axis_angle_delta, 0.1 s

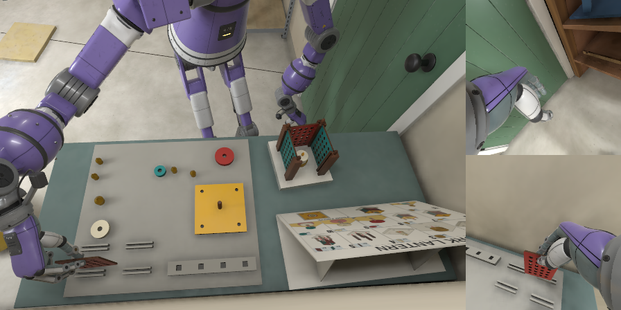R 492 -550 978, 21 36 -91, 92 -38 6, 0, tips 15 39 124, 24 52 126, 6 53 125, -10 43 56. L 168 302 471, -5 -6 -100, -64 -77 8, 40, tips 15 -19 124, 21 -74 125, 4 -74 125, -12 -75 122. Base. Camera 682 -299 1572, -41 22 -89, 43 90 2

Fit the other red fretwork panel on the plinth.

right position: 0.0 5.1 1.6; rotation: 0.36 0.20 0.91 0.4; thumb: 0.2 2.0 -0.8; index: -0.3 -1.1 -0.5; middle: 0.0 -0.8 -0.4; ring: 0.0 0.0 0.0
left gripper: 4.0; thumb: 0.0 0.0 0.0; middle: 0.0 0.0 0.0; ring: 0.0 0.0 0.0
base: 0.0 0.0 0.0
